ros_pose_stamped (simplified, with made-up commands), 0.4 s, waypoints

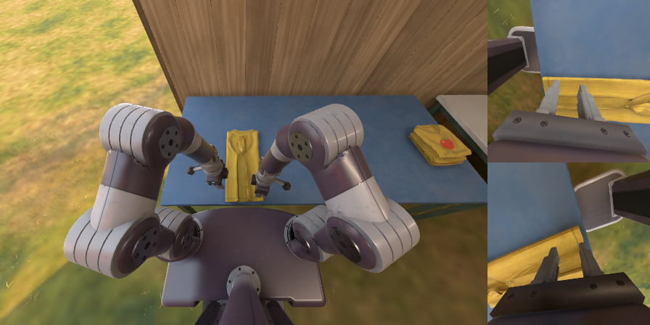R 264 -68 60, 0 8 -100, -99 17 1, 40. L 293 99 81, -1 -11 -99, 99 -12 1, 36. Base. Head 0 60. Camera 7 0 750, 50 0 -87, 0 -100 0
right_pose: {position: {x: 0.2636, y: -0.0675, z: 0.0599}, orientation: {x: -0.643, y: 0.765, z: 0.031, w: 0.028}}
right_gripper: {position: 0.0400}
left_pose: {position: {x: 0.2925, y: 0.0991, z: 0.0811}, orientation: {x: 0.748, y: 0.661, z: -0.039, w: 0.039}}
left_gripper: {position: 0.0359}
base: {forward: 0.0000, left: 0.0000, turn_left: 0.000}
head: {pan: 0.000, tilt: 1.047}

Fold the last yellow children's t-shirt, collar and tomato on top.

right_pose: {position: {x: 0.2556, y: -0.0657, z: 0.0465}, orientation: {x: -0.714, y: 0.698, z: 0.039, w: 0.033}}
left_pose: {position: {x: 0.2589, y: 0.0606, z: 0.0462}, orientation: {x: 0.694, y: 0.717, z: -0.037, w: 0.041}}
